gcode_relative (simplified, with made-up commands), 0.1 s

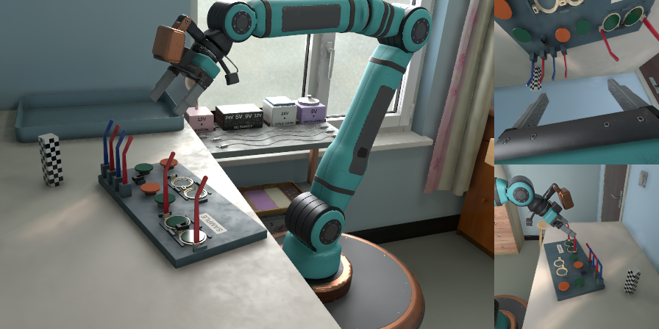R 489 165 234, 64 27 -72, -38 92 0, 110. Camera 545 1182 539, -21 -89 -40, -98 21 4

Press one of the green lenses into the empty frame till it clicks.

G91 G1 X0.4 Y1.0 Z-2.4 A0.0 B0.0 C0.2 S110.0
